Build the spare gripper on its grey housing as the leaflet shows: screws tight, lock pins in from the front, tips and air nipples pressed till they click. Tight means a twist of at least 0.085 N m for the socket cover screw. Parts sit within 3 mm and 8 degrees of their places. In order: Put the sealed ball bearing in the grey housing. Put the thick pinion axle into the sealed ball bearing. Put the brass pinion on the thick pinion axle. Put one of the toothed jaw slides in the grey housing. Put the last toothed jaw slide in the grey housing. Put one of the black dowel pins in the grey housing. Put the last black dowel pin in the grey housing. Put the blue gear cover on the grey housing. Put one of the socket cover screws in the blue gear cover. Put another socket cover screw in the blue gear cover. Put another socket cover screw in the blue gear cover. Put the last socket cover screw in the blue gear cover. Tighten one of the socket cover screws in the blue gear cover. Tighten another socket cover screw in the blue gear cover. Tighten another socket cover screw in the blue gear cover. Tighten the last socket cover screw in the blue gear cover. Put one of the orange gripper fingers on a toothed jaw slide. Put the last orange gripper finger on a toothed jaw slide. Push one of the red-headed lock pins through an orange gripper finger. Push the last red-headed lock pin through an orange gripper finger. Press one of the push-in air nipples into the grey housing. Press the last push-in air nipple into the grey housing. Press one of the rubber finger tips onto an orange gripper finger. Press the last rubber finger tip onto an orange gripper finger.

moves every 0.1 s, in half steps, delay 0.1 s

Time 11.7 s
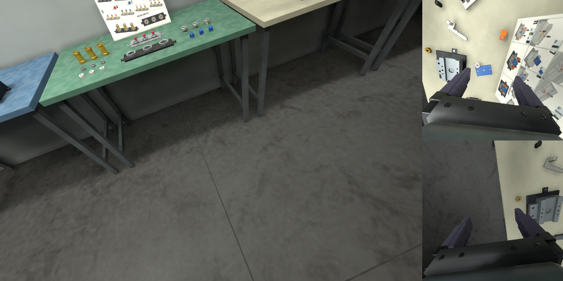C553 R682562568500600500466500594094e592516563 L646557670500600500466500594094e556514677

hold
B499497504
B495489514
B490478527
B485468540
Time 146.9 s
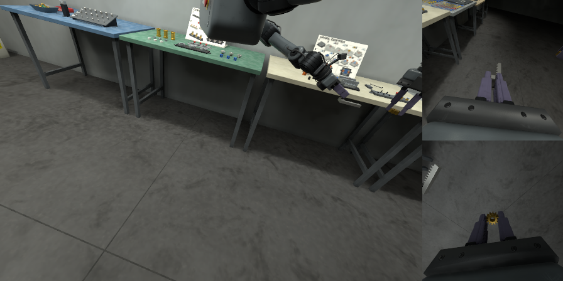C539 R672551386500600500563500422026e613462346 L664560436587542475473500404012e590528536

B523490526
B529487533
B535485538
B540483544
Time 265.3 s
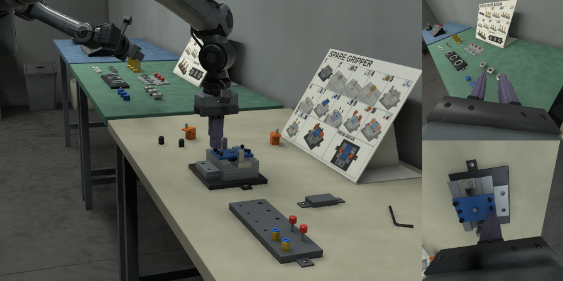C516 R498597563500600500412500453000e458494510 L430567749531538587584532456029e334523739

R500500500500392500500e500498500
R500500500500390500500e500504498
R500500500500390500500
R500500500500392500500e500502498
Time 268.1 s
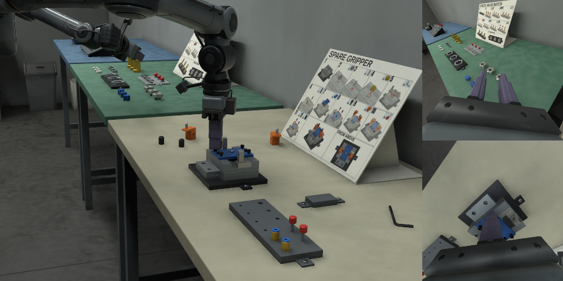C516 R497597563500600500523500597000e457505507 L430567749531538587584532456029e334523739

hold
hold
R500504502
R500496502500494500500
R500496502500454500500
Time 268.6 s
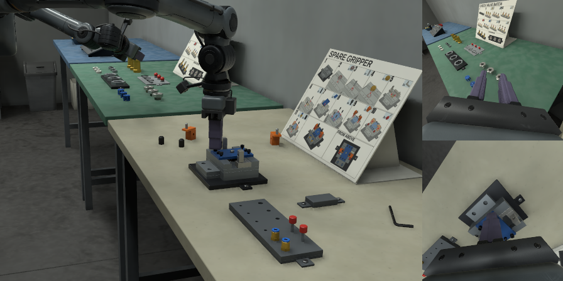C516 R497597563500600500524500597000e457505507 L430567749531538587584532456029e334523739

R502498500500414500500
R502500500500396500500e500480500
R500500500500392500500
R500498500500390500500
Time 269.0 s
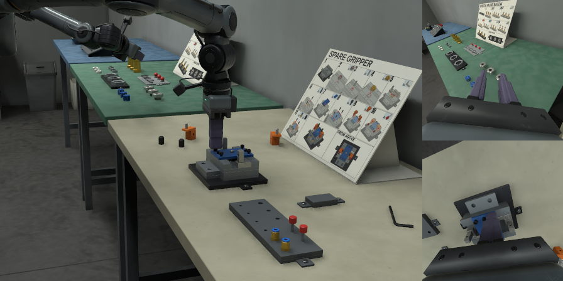C516 R498597563500600500470500596000e457502508 L430567749531538587584532456029e334523739

R500498500500390500500e500480502
R500500500500392500500
R500502500500392500500
R500502500500390500500e500480506
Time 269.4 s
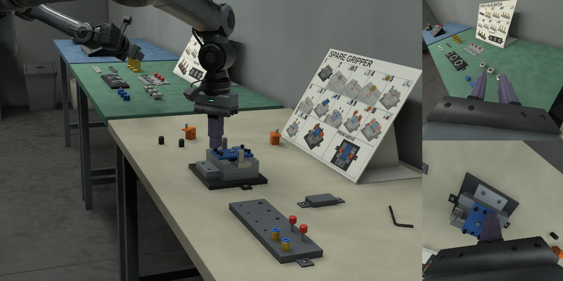C516 R497597563500600500410500543000e457499508 L430567749531538587584532456029e334523739

R500498500500390500500
R500498500500392500500
R500500500500392500500
R500502500500390500500
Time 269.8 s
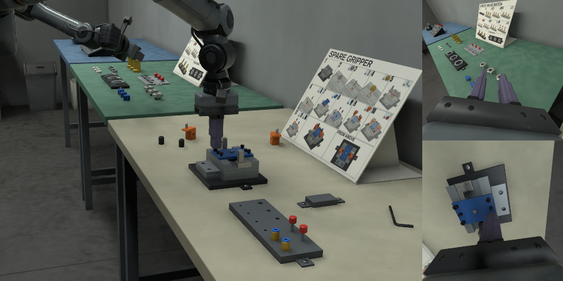C516 R497597563500600500407500462000e457495510 L430567749531538587584532456029e334523739

R500500500500390500500
R500500500500392500500e500500500
R500500500500392500500
R500502500500392500500e500506496
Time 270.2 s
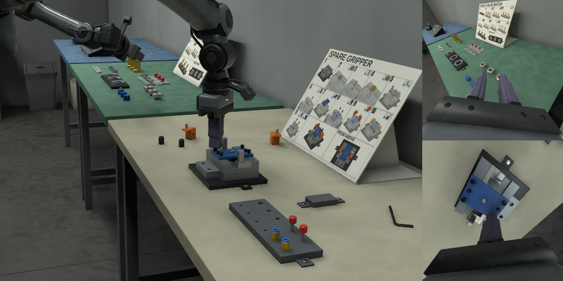C516 R498597563500600500465500406000e458493511 L430567749531538587584532456029e334523739

R500500502500390498500
R500500500500390500500e500498500
R500500500500392500500e500504498
R500500500500392500500
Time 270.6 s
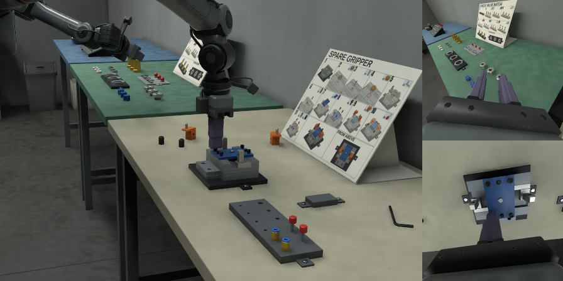C516 R497597563500600500546500411000e458493511 L430567749531538587584532456029e334523739

R500500498500390500500e500502500
R500500500500390500500
R500500500500392500500e500504498
R500498500500392500500
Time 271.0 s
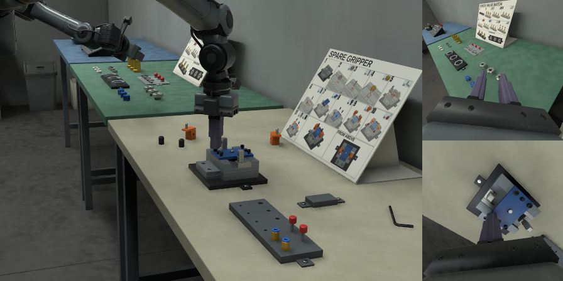C516 R497597563500600500597500474000e458493511 L430567749531538587584532456029e334523739

R500500500500392500500
R500500500500390500500
R500502500500398500500
R498508500500438500500
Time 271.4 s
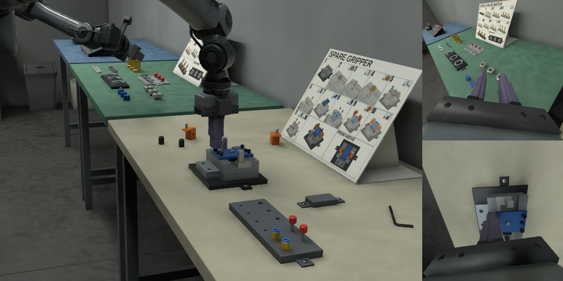C516 R497597563500600500585500553000e458491512 L430567749531538587584532456029e334523739

R498514500500486500500
R498512500500542500500
R498512500500588500500
R498512500500608500500
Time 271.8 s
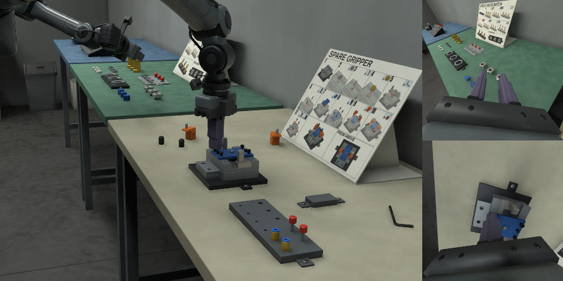C516 R497597563500600500576500565000e458491512 L430567749531538587584532456029e334523739

R498512500500612500500
R498512500500612500500
R498512500500612500500e500524490
R498512500502612500500e500520494
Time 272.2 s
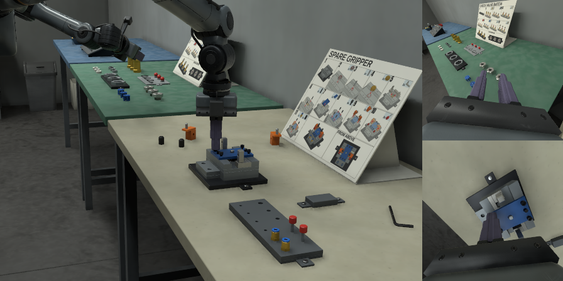C516 R498597563500600500599500489000e458496510 L430567749531538587584532456029e334523739

R496510500502612500500e500514498
R496510500500612500500e500516496
R496510502500612500500e500520496
R496510502500610500500e500520494
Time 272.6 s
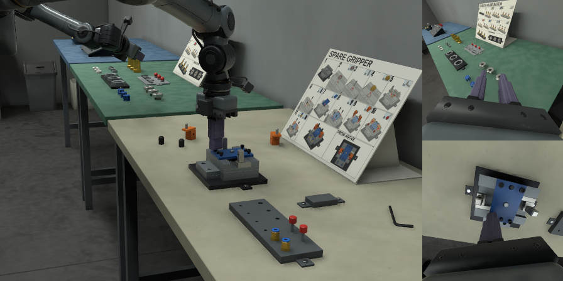C516 R498598563500600500559500419000e458499509 L430567749531538587584532456029e334523739

R496510502502610500500e498522494
R496510502502612500500e500522494 Le500500500
R496510502500612502500e502510500
R496510502500610502500e502502504
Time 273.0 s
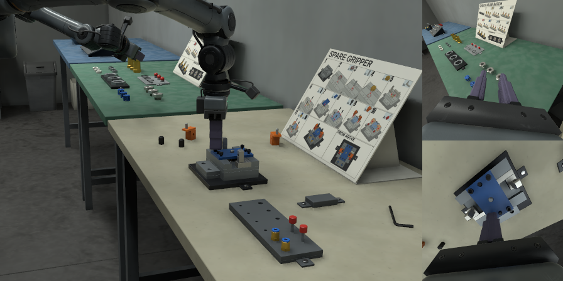C516 R498598563501600500480500402000e457503507 L430567749531538587584532456029e334524739

R498510502500610500500e500512502
R498510504500612500500e502504498
R498510502502612500500e500500498
R498510504500610500500e500506500 Le500502500
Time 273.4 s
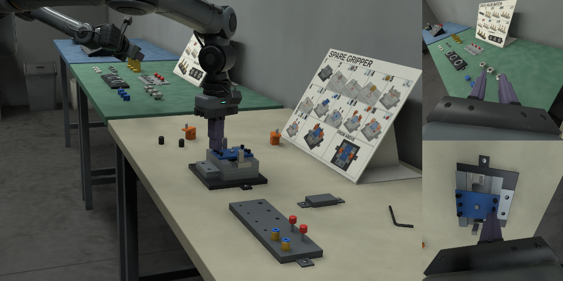C516 R497598563500600500415500448000e457503508 L430567749531538587584532456029e334523739

R498510504500612500500e500504500
R498510502500612500500e500506498
R498512502500604500500e502506498
R498518502500566500500e502502504
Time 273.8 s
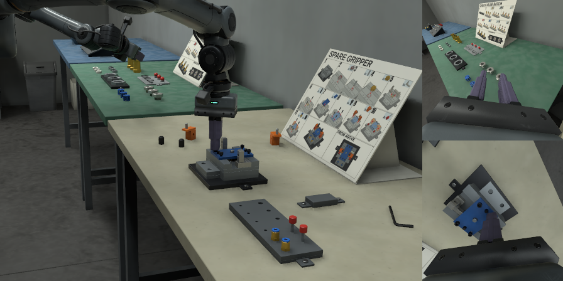C516 R497598563500600500404500528000e457503508 L430567749531538587584532456029e334524739

R498524502e502502504
R496530502e502508502
R496534502500510500500
R496536502500548500500
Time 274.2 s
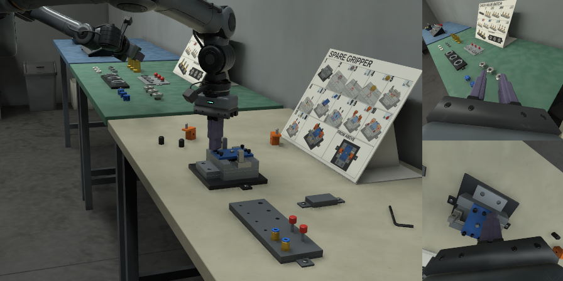C516 R497598563500600500416500554000e457502508 L430568749531538587584531456029e334523739

R494536502500588500500
R494536502500606500500e502532498
R494536502500612500500e502528500
R494536500500612500500e500532498
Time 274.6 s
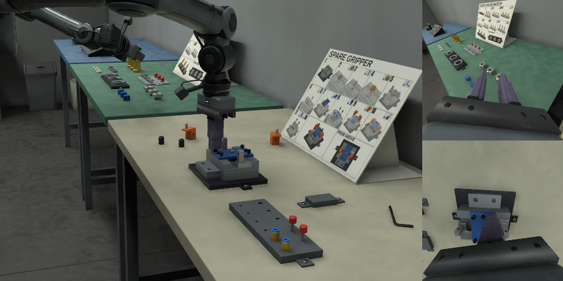C516 R497598563500600500455500589000e457504507 L430567749531538587584532456029e334523739

R494536500500604500500e496532496
R494536500500568500500e500524500
hold
hold
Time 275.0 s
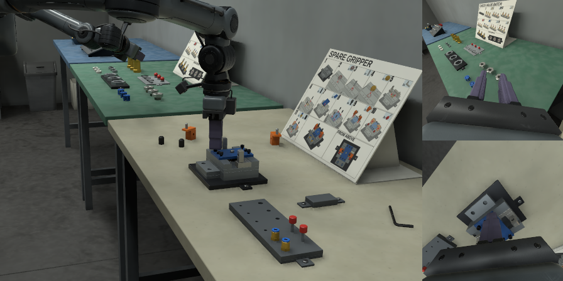C516 R497598563500600500521500598000e457507507 L430567749531538587584531456029e334523739

hold
R496524500
R498512498
R498504498
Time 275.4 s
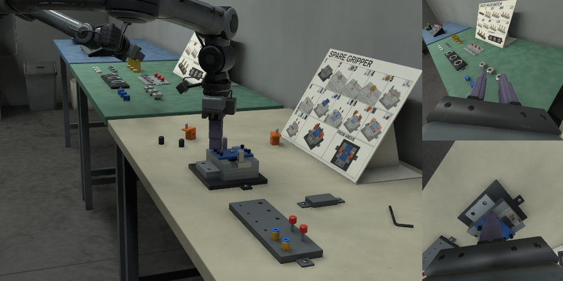C516 R497598563500600500523500597000e457507507 L430567749531538587584531456029e334523739

R500496498500496500500e500486500
R500496500500458500500e502472502
R500496500500416500500
R500500500500396500500e500478502
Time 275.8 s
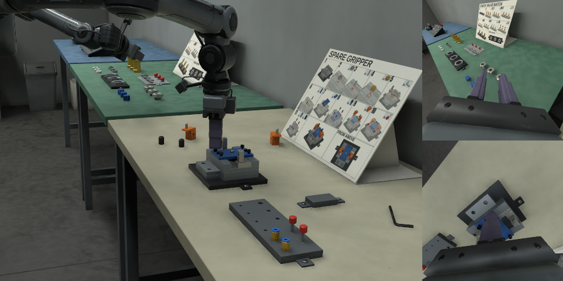C516 R497597563500600500510500600000e457504507 L430567749531538587584532456029e334523739

R500500500500392500500
R500500500500392500500
R500502500500400500500
R500508500500438500500
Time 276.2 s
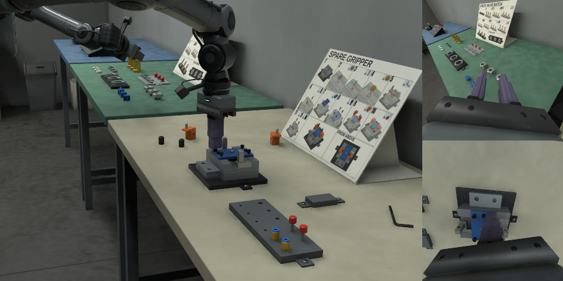C516 R497597563500600500435500576000e457500508 L430567749531538587584532456029e334524739

R498516500500478500500e502498504
R498518502
R496524502
R496530500
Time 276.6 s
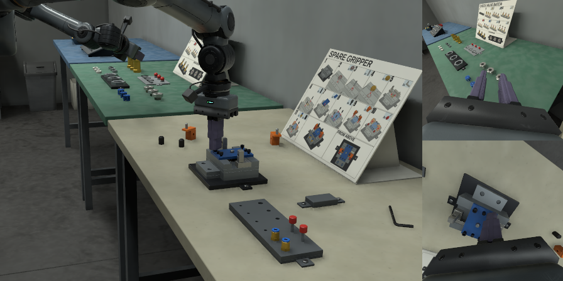C516 R497598563500600500416500555000e458499509 L430567749531538587584532456029e334522739

R494534500500510500500
R494536500500548500500
R494536502500588500500
R494536502500608500500e502534496
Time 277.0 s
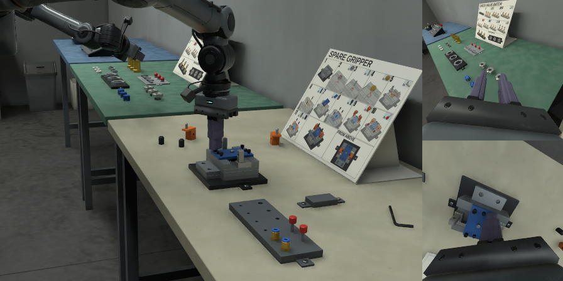C516 R497598563500600500425500566000e458500508 L430567749531538587584531456029e334523739

R494536502500612500500e502532498
R494536502500612500500e502532498
R496534502500604500500e502528500
R498524502500568500500
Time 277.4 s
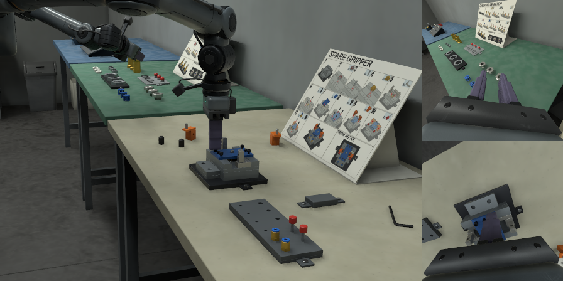C516 R497598563500600500496500600000e457504507 L430567749531538587584532456029e334523739

R500512500
R502500498
R502486498500500498500
R502470500502486498500e496474494
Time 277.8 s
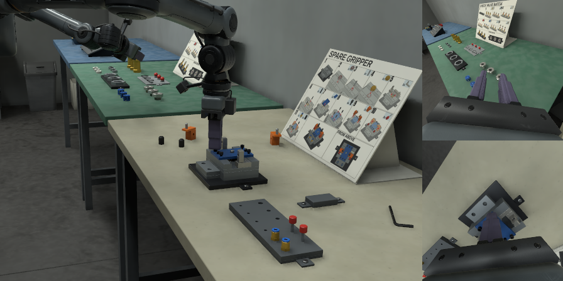C516 R497598563500600499524501597000e457505507 L430567749531538587584532456029e334523739

R502464500502472500500e498458502
R500466500500466500500e498464502
R500470500500466500500e498470502
R498484498500478500500e498478502
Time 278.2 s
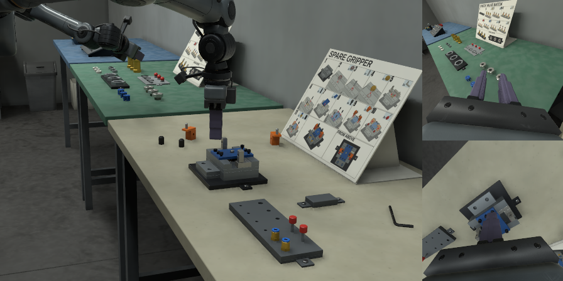C516 R498590563500600500507500600000e457498507 L430567749531538587584532456029e334523739

R500492500500490500500e500482506
hold
hold
hold
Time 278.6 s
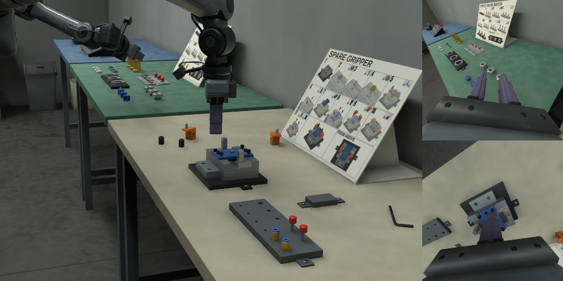C516 R497588563500600500496500600000e456494507 L430567749531538587584532456029e334523739

R502500500500486500500
R504498500500466500500
R506498498500444500500
R508498498500426500500e500488506
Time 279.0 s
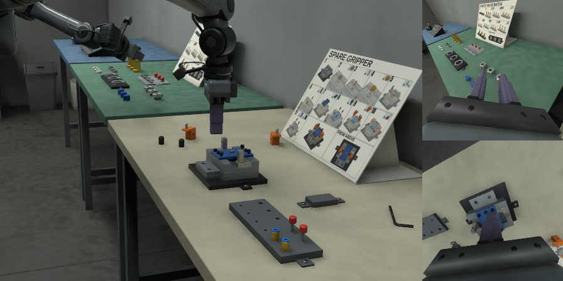C516 R498588563500600500484500599000e456494507 L430567749531538587584532456029e334523739

R510500498500412500500e500480510
R510500498500402500500
R512500498500398500500
R512500498500398500500
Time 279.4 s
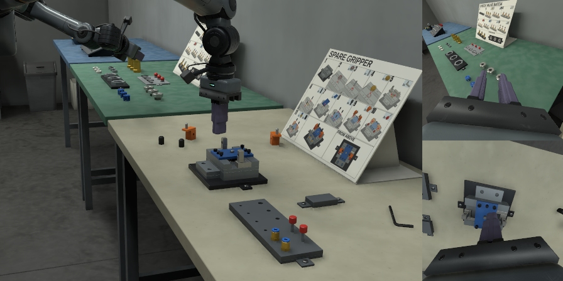C516 R500588562500600500428500569000e457491509 L430567749531538587584532456029e334523739

R512500498500398500500
R512502498500398500500
R512502498500400500500e502498508
R514502498500398498500e502506502
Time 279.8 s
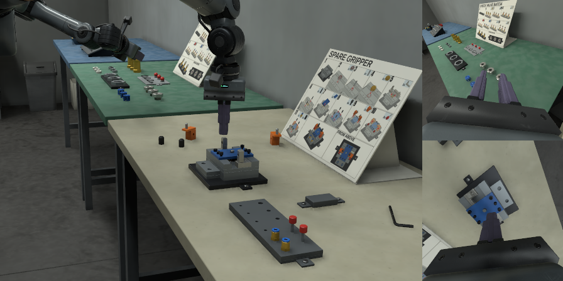C516 R502588562499600500400499499000e457488512 L430567749531538587584532456029e334523739

R512502498500398498500e502506502
R512502496500398500500e502506502
R512504496500398500500
R514504498500398500500e504506508
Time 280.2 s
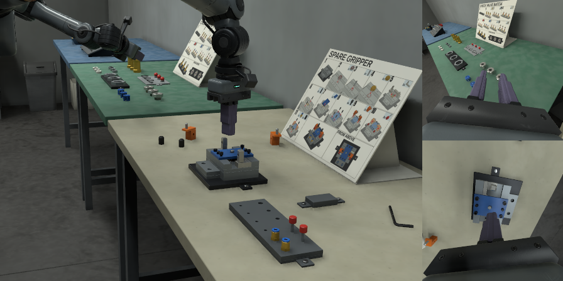C516 R505588561500600500429500429000e457490513 L430567749531538587584532456029e334523739

R514504498500398500500
R514504498500398500500e504504510
R514502498500398498500e502504504
R514504496500398498500e502508502
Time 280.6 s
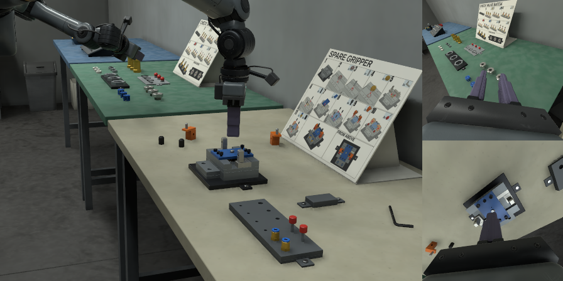C516 R508589561499600500499500400000e458490515 L430567749531538587584532456029e334523739

R512506496500398500500e502504506
R512506498500398500500e504506510
R514506498500398500500e504510508
R514508498500398500500e504508508
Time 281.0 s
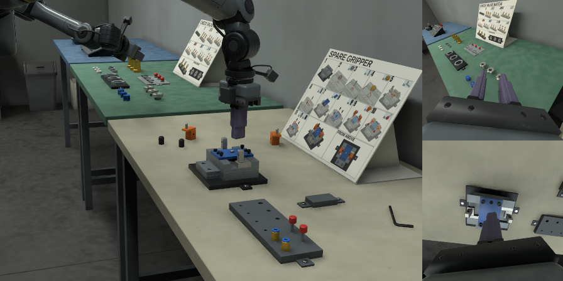C516 R511590560500600500569500428000e459491516 L430567749531538587584532456029e334523739

R514506498500398500500e504506510
R514506498500398500500e504506512
R512510498500402500500e504510510
R512510496500410500500e502506506
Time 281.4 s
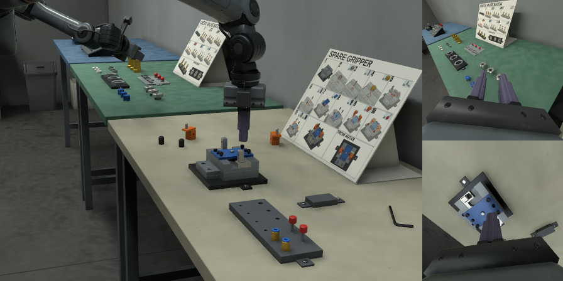C516 R514591560500600500600500497000e460493518 L430567749531538587584532456029e334523739

R510508498500424500500
R508508498500440500500
R508510500500462500500
R506512498500482500500
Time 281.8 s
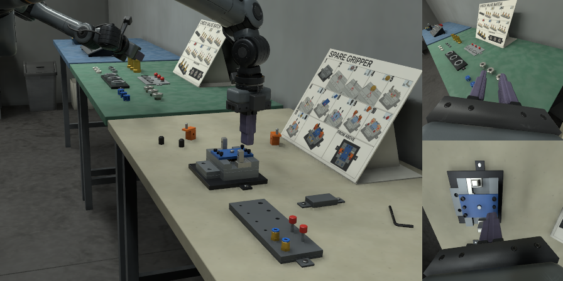C516 R516593559500600500585500552000e460493520 L430567749531538587584532456029e334523739

R504508498
R502504500
hold
hold
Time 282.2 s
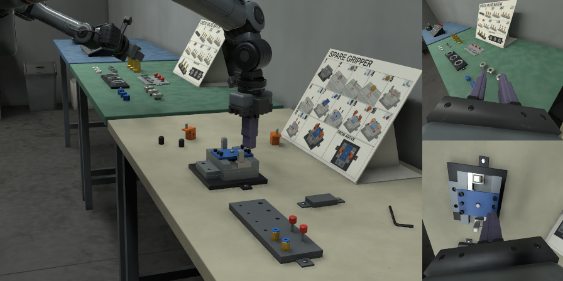C516 R517595559500600500581500559000e461494522 L430567749531538587584532456029e334523739

hold
R500502500
R500506500
R498512500
R498516500500506500500
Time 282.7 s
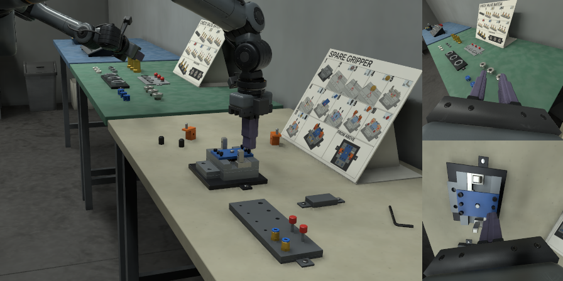C516 R517596559500600500581500559000e461494522 L430567749531538587584532456029e334523739

R498512500500544500500
R498510500500586500500
R498510498500604500500
R498510500500608500500
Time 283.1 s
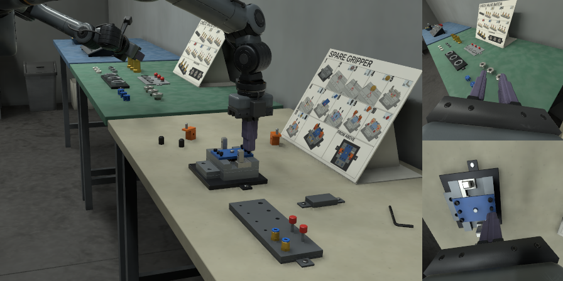C516 R517597559500600500595500530000e461497521 L430567749531538587584532456029e334523739

R498510500500608500500
R498510500500608500500
R498510500500610500500
R498510500500610500500e502516494
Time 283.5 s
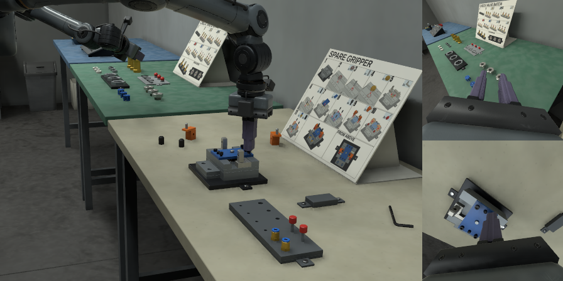C516 R517597559500600500588500452000e461502519 L430567749531538587584532456029e334523739

R498510500500608500500e502504498
R498510500500608500500e500506500
R498510500500608500500e500504500
R498510500500608500500e500504500
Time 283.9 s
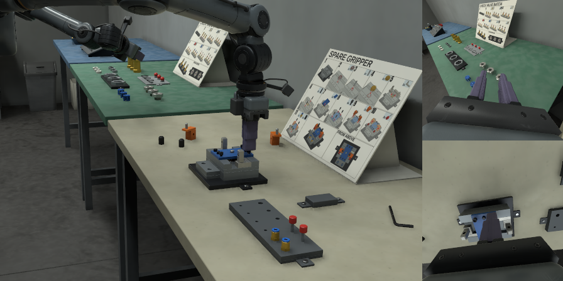C516 R517597559500600500525500403000e461504519 L430567749531538587584532456029e334523739

R498510500500608500500e500504500
R498510500500608500500e500504500
R498510500500608500500e500508498
R498510500500608500500e500502500
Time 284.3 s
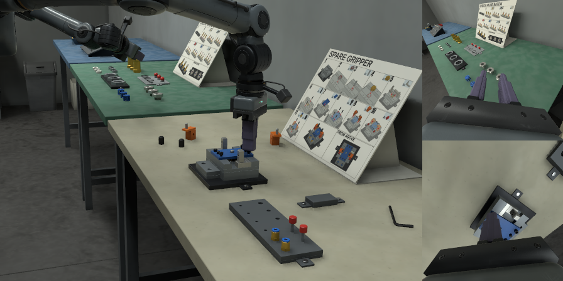C516 R517597559500600500447500415000e461503518 L430567749531538587584532456029e334523739

R498510500500608500500e500504500
R498510500500608500500e500502500
R498510500500610500500e498506502
R498510500500608500500e498504502
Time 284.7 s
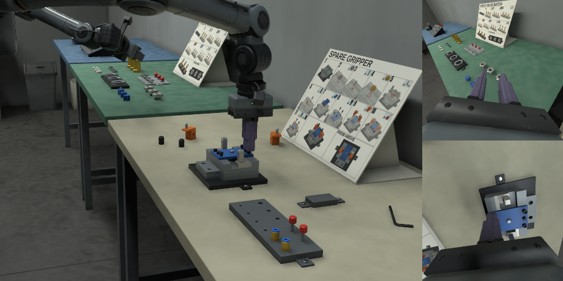C516 R517597559500600500402500480000e461503518 L430567749531538587584532456029e334523739

R498510500500608500500e500504500
R500510500500608500500e500502504
R500510500500608500500e502506500
R500510500500608500500e500504502
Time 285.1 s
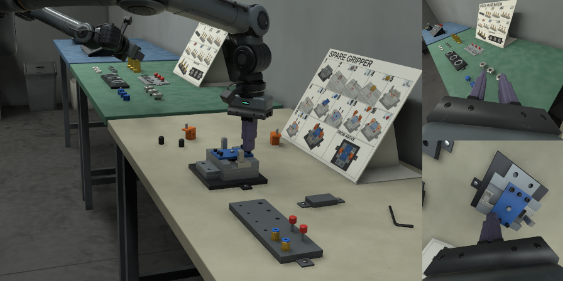C516 R517597559500600500418500558000e461503518 L430567749531538587584532456029e334523739

R500510500500608500500e500508502
R500510500500610500500e500504502
R500510500500608500500
R500510500500600500500
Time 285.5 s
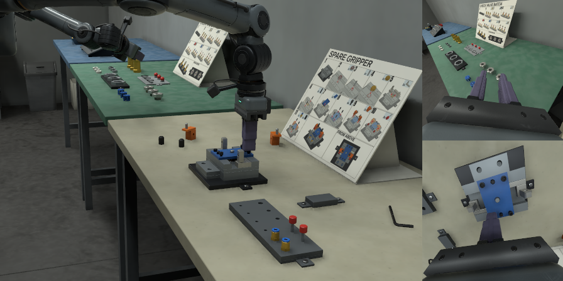C516 R517597559500600500486500599000e461503519 L430567749531538587584532456029e334523739

R500510500500564500500
hold
hold
hold
